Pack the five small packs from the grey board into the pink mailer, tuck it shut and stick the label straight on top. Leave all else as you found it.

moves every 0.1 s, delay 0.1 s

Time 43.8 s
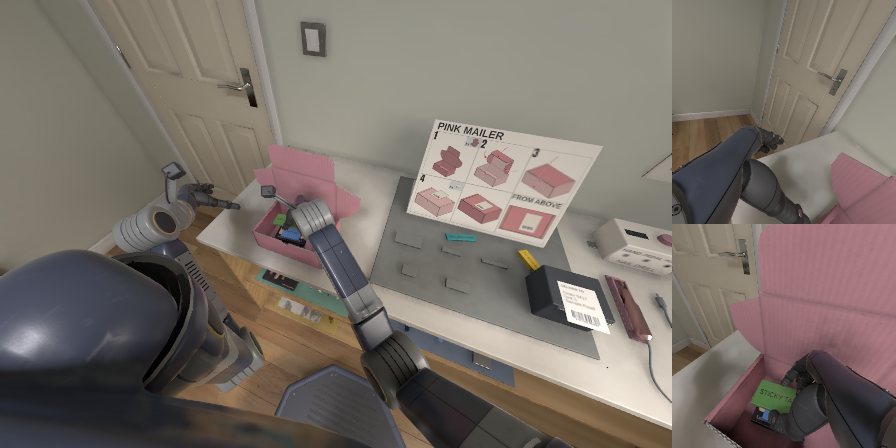C551 R467627360446583514526500597022t515520624i515570625m507545562r490542556l478542551e527615266 L425605362547562563580500440096t515512623i521394624m504394625r487393622l472396602e451634272 E522550

R503526500t501509499i501492499r500501500
R502514499t500503500i500497500
R501504499t500499500i500501500r500499500
Rt500498500i500502500r500499500
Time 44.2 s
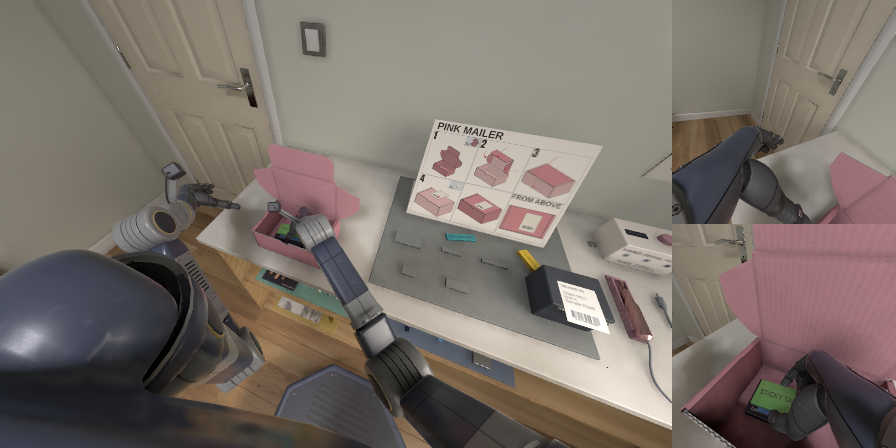C551 R467637361446583514526500597023t515519624i514571626m507545562r490543556l478542551e529617264 L425604362547562563580500440096t515512623i521394624m504394625r487393622l472396602e451634272 E522550

Rt500497500i500503500
Rt500496500i500504500
Rt500495500i500507500m500499505r500499504l500500503
Rt500497500m500498507l500499503
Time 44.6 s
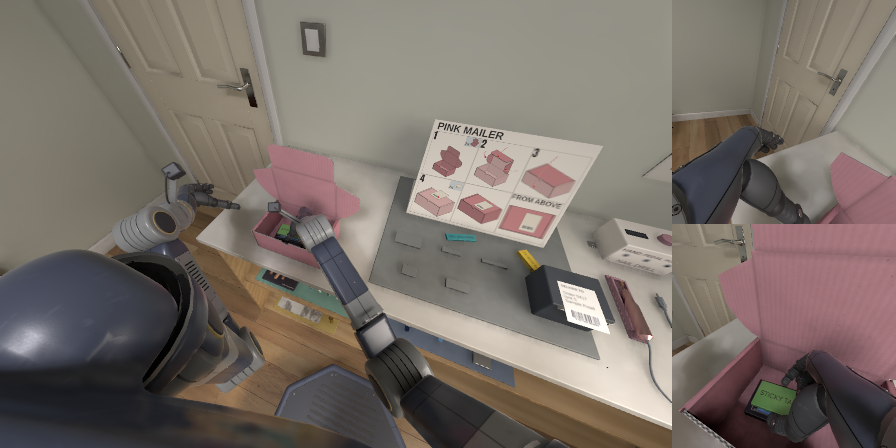C551 R467637361446583514526500597029t515516624i514575626m507545562r490542557l478542551e529618263 L425604362547562563580500440096t515512623i521394624m504394625r487393622l472396602e451634272 E522550

Rm500499508r500499507l501497504
Rm500500506l501498504
Rm500500505r500500504l500500503
Rr500500502l500500503
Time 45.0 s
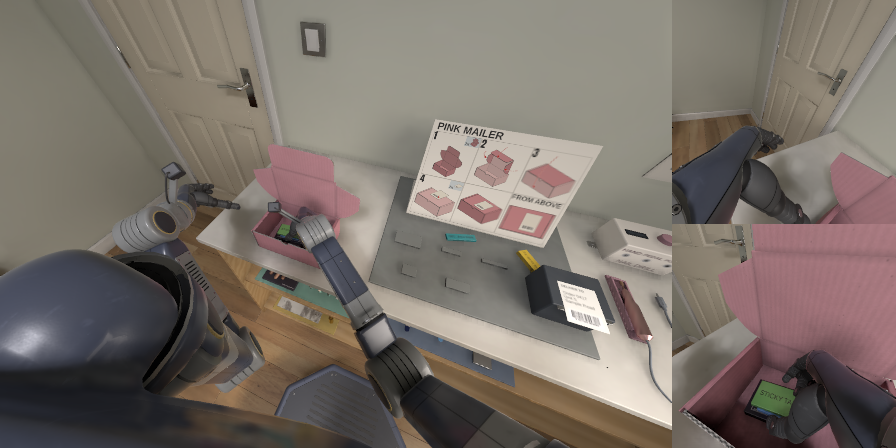C551 R467637361446583514526500597033t515513624i514579626m507543572r490540564l479539557e529618263 L425604362547562563580500440096t515512623i521394624m504394625r487393622l472396602e451634272 E522550

Rr500500502
hold
Rl500500501
R501497499
R500486498
R500472497
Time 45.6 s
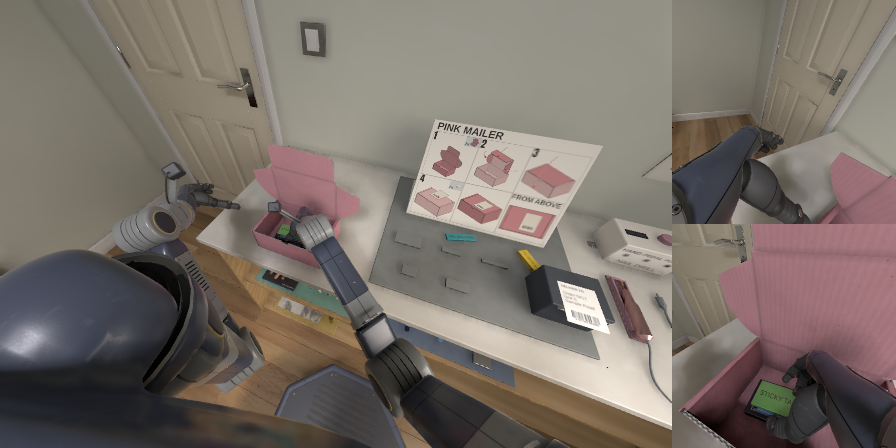C551 R467637361446583514526500597033t515513624i514580626m507543574r490540566l478539559e529617263 L425604362547562563580500440096t515512623i521394624m504394625r487393622l472396602e451634272 E522550

R501459495
R505453491500501500500t500501500i500499500
R520463484500505500500t501505500i501495500r500500499
R536478479499507500500t500503500i500498500r499500500
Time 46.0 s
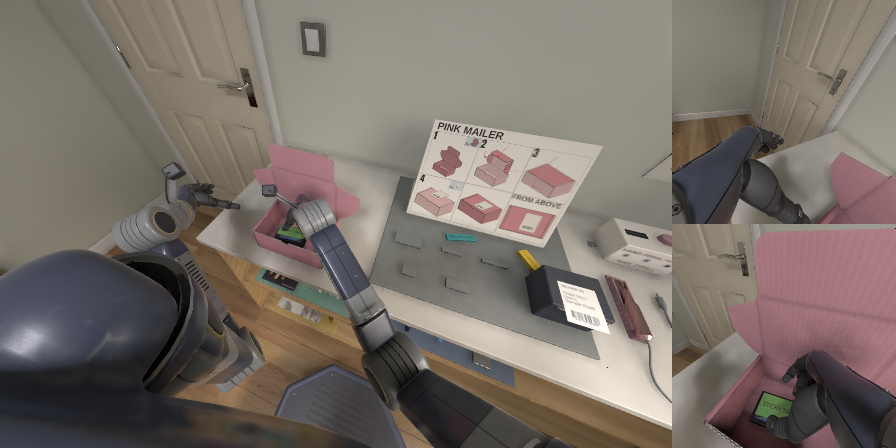C551 R468621359446583515527500596033t515514624i514579626m507543574r490540566l478539559e527615266 L425605362547562563580500440096t515512623i521394624m504394625r487393622l472396602e451634272 E522550

R546492477498508500500t500505500i500495500r500500499
R549500478498509500500t500499500i500501500r500500501
R550503479498510501500t500499500
R549503479497510500500
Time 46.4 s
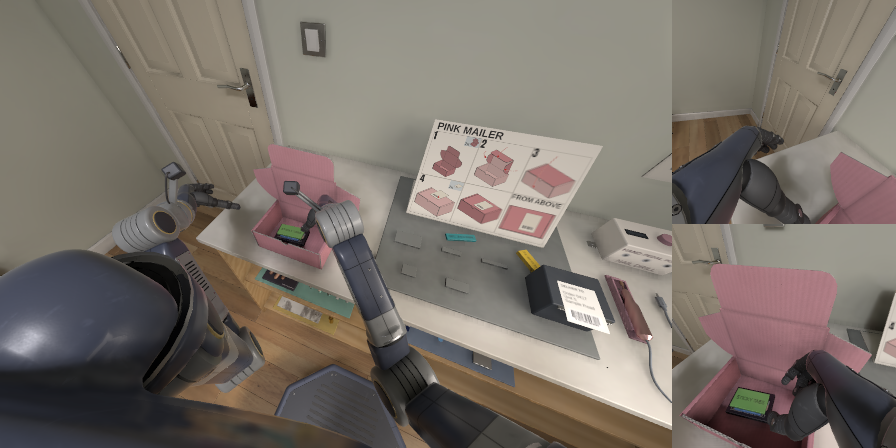C551 R486615350448583520539502592026t515518624i515575626m507543574r490540566l478539559e533621260 L425604362547562563580500440096t515512623i521394624m504394625r487393622l472396602e450634273 E522550

R550503482497510499500
R552503485497510499500
R553503488497509498500r500500499
R552503491496509497500
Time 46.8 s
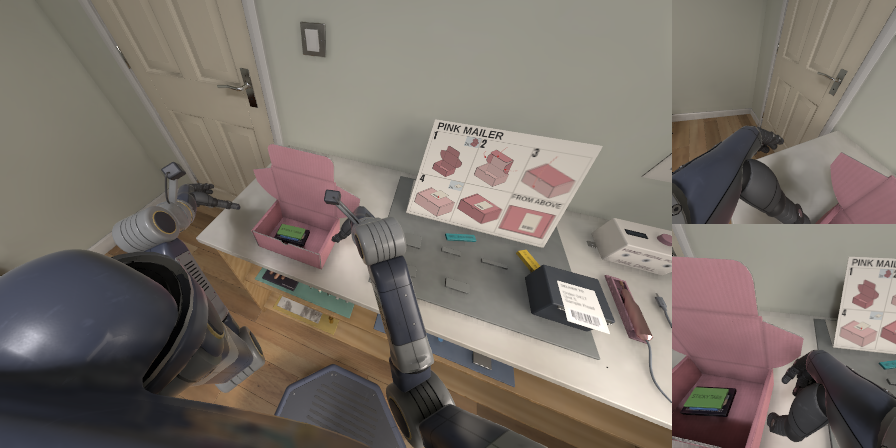C551 R505616343451584524551504586029t515516624i515577626m507543574r490540567l478539560e540627253 L425604362547562563580500440096t515512623i521394624m504394625r487393622l472396602e450634273 E522550

R553503493496510497500
R552502495496509496500e505501501
R552502496495509496500
R552501497496510496500
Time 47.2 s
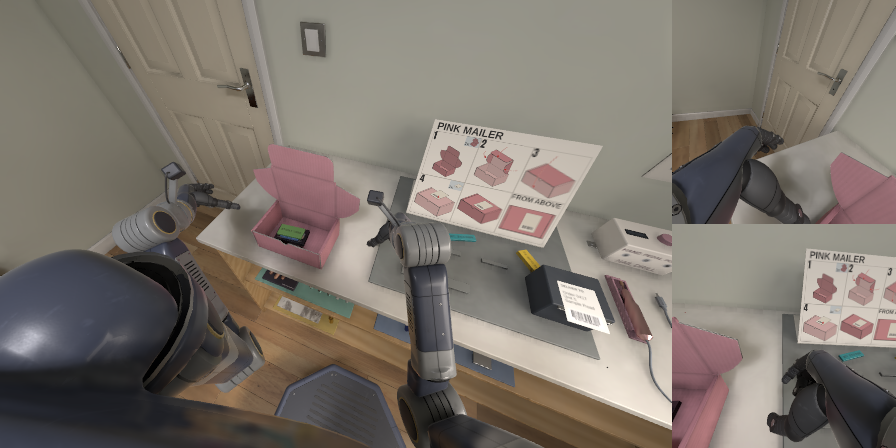C551 R532618340459587526564507577029t515516624i515577626m507543574r490540566l478539559e543628252 L425604362547562563580500440096t515512623i521394624m504394625r487393622l472396602e450634273 E522550

R552502497496510496500
R552502496496509497500
R552502496496509497500
R552502496496509496500
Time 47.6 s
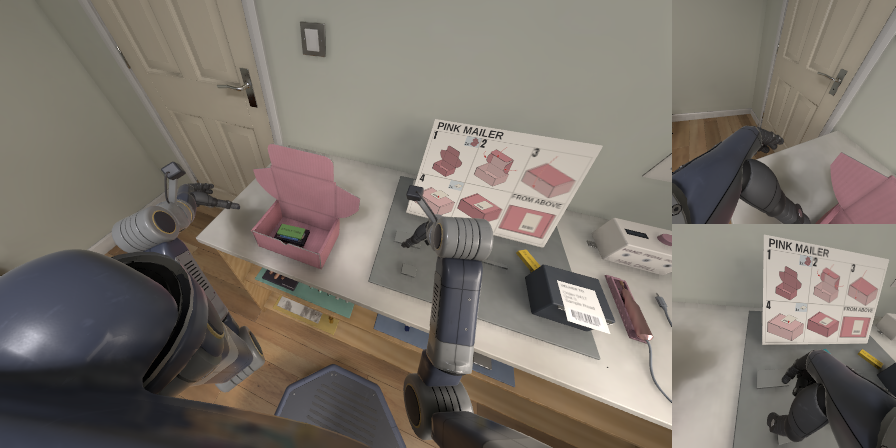C551 R555619339467591526575508566029t515516624i515577626m507543574r490540566l478539559e547628254 L425604362547562563580500440096t515512623i521394624m504394625r487393622l472396602e450634273 E522550

R552502496496509496500
R551501496496509496500
R552502496496510496500
R552502497496510496500
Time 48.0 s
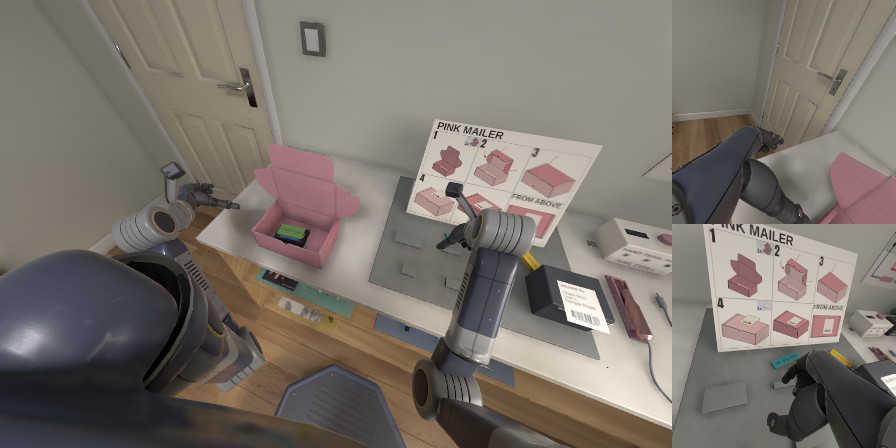C551 R578620337476594524583508555029t515516624i515577626m507543574r490540566l478539559e551626259 L425604362547562563580500440096t515512623i521394624m504394625r487393622l472396602e450634273 E522550

R551502497496509496500
R552501496496509496500
R552501496497510496500
R551502497497510496500
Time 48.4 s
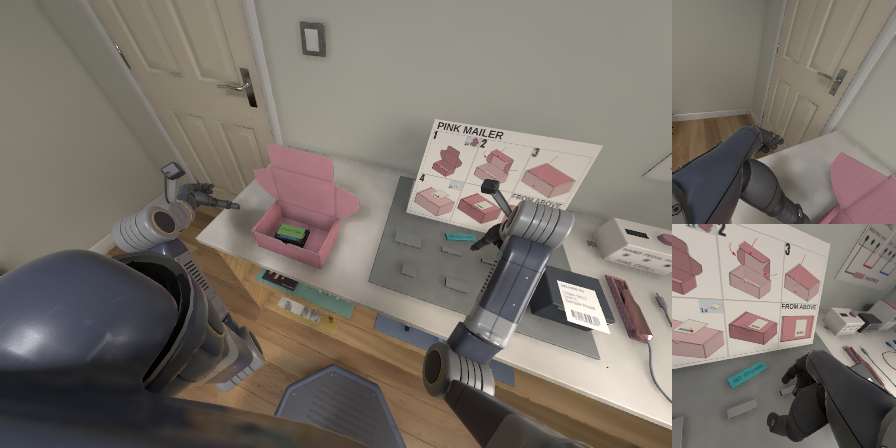C551 R602621336484597520591506542029t515516624i515577626m507543574r490540566l478539559e557623264 L425604362547562563580500440096t515512623i521394624m504394625r487393622l472396602e450634273 E522550

R551502497496509496500
R552502497496509496500
R552502497496510496500
R549504496497509496500
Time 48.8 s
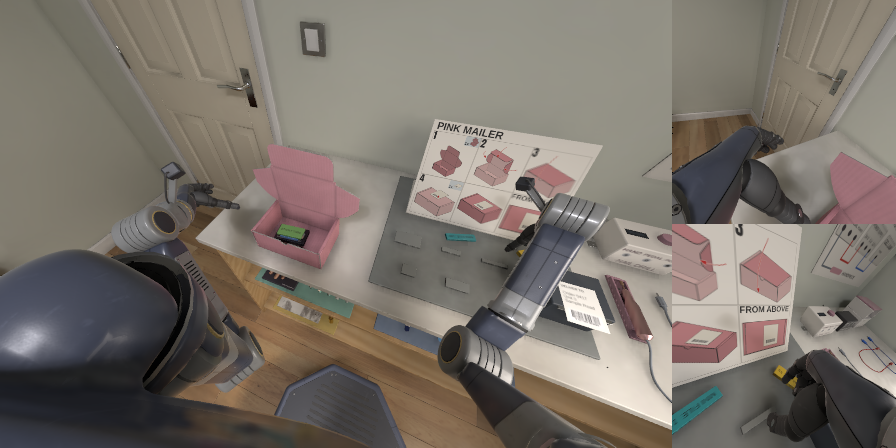C551 R625622335492598516596503528029t515516624i515577626m507543574r490540566l478539559e565618270 L425604362547562563580500440096t515512623i521394624m504394625r487393622l472396602e450634273 E522550

R536510497498507497500
R522515498499504498500
R509510499
R502503499500501499500
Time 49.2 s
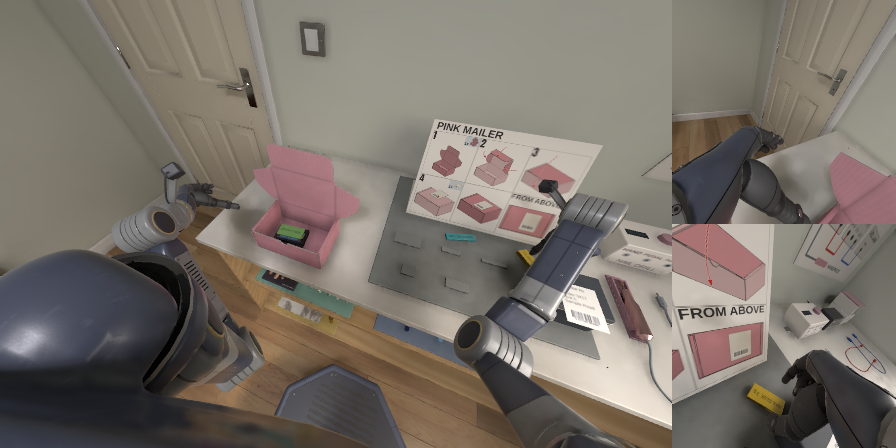C551 R642627334497599512598501518029t515516624i515577626m507543574r490540566l478539559e571614272 L424604362547562563580500440096t515512623i521394624m504394625r487393622l472396602e450634273 E522550

hold
hold
hold
hold
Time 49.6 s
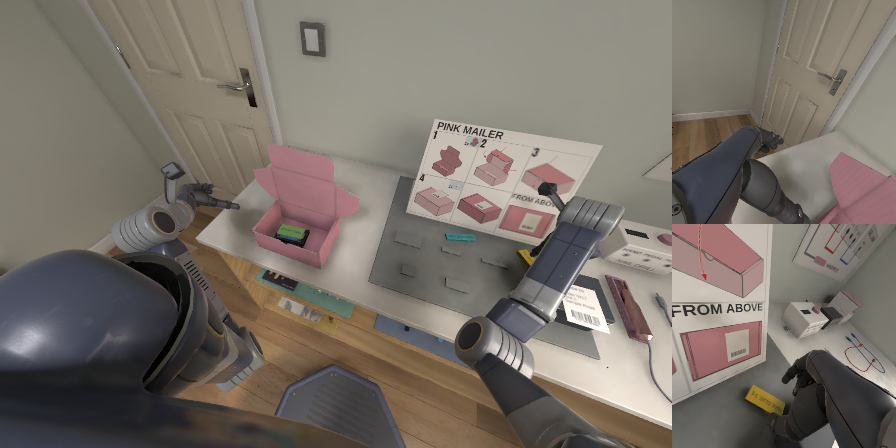C551 R643628334498599512599500517029t515516624i515577626m507543574r490540566l478539559e571615272 L425604362547562563580500440096t515512623i521394624m504394625r487393622l472396602e450634273 E522550

R500511503
R500522506
R500523505
R500519503
